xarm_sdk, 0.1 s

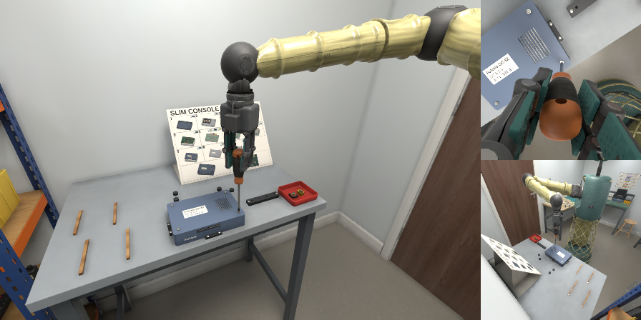R 658 -288 217, 1 1 -100, -97 -24 -1, 30. Base. Camera 329 110 472, 57 -70 -44, -77 -63 1
arm.set_servo_cartesian([657.7, -288.1, 216.6, -179.4, 0.5, -76.1])
arm.set_gripper_position(228)
base.move(0.0, 0.0, 0.0)

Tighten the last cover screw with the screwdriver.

arm.set_servo_cartesian([659.1, -288.1, 213.3, -179.7, 0.1, -92.1])
arm.set_gripper_position(164)
